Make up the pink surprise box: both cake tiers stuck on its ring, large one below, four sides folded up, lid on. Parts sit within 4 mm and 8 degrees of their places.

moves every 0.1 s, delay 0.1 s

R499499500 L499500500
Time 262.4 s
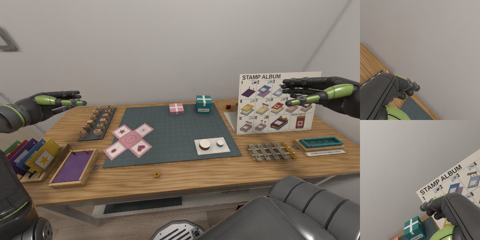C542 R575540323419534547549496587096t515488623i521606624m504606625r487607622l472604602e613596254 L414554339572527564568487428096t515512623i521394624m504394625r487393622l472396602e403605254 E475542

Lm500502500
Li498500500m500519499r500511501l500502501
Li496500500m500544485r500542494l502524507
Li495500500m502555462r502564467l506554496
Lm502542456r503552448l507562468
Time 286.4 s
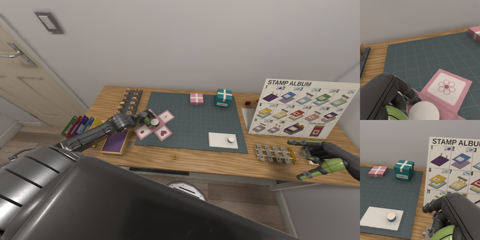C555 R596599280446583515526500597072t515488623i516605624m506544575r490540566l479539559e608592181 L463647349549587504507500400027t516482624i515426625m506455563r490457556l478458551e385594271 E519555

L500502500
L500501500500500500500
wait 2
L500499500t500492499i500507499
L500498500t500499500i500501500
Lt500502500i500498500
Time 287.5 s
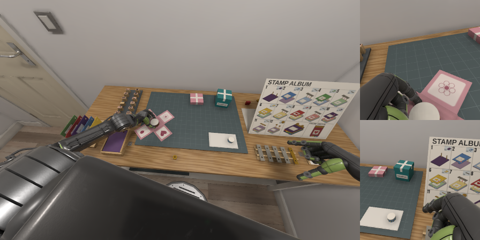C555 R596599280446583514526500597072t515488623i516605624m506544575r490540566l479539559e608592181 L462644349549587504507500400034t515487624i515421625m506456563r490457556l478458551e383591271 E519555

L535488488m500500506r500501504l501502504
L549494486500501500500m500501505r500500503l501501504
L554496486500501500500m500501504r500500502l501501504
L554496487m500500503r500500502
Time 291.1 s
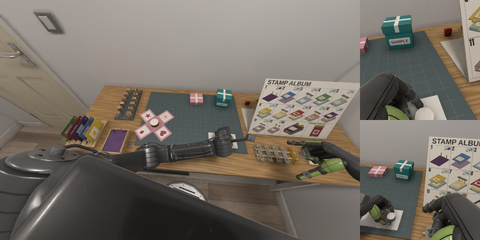C555 R596600280446583514526500597072t515488623i516605624m506544575r490540566l479539559e607592181 L567646320551586500501500400023t515480624i515427625m506456574r490460565l479461559e466619289 E519555

Lt500502500i500499500
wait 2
Lt499501500
L499498499t499488500i500512500
L500498499
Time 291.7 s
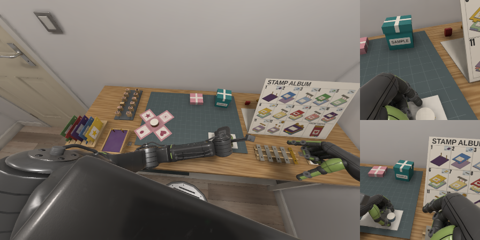C555 R596600280446583514526500597072t515488623i516605624m506544575r490540566l479539559e607592181 L567646320551586500500500400028t515483624i515424625m506456574r490460566l479461560e466619289 E519555

Lt500488500i500512500
Lt500499499i500502499
Lt501495498i501507498m500500498r500500498l500500499
Lt501489496i502512496m500500497r500500497l501500497
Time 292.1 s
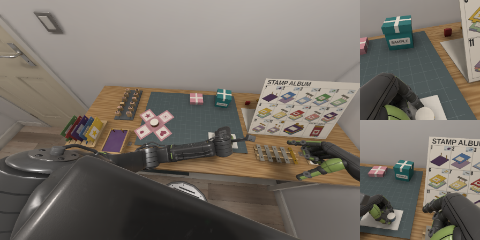C555 R596600280446583514526500597072t515488623i516605624m506544575r490540566l479539559e607592181 L567646320551586500500500400015t515475624i515433625m506456574r490460566l479461560e466619289 E519555

Lt502487497i502512497
Lt502486497i502513497m500500497r500500497l501499497
L499498500498500500500t501487497m500500497r500500497l501500497
L499498501495500500500t501492498i501508498m500500497
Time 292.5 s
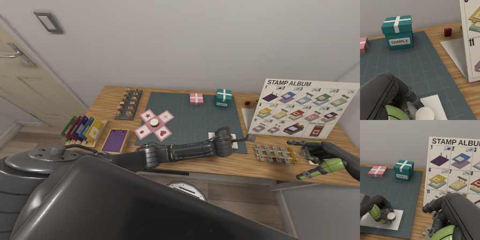C555 R596600280446583514526500597072t515488623i516605624m506544575r490540566l479539559e607592181 L567646320551586500500500400013t515473624i516434625m506456571r490460562l479460556e466619289 E519555

L499498502492500500500t500496499i500505499m500500497r500500497l500500498
L499498503491500500500m500500497l500499498
L499491502493500500500m500500497e503495509
L498481500r499499499l500499499e502491516
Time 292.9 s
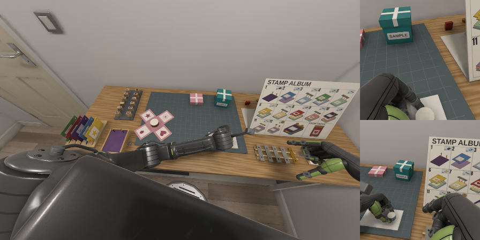C555 R596600280446583514526500597072t515488623i516605624m506544575r490540566l479539559e607592181 L567645320551586490501488401014t515474624i515434625m506456567r491460559l479460553e467619290 E519555

L488478503e493492517
L472483507501499500500e478498513
L458489510t501494499r500498499e465502508
L451493511501499500500i501506498e457503505
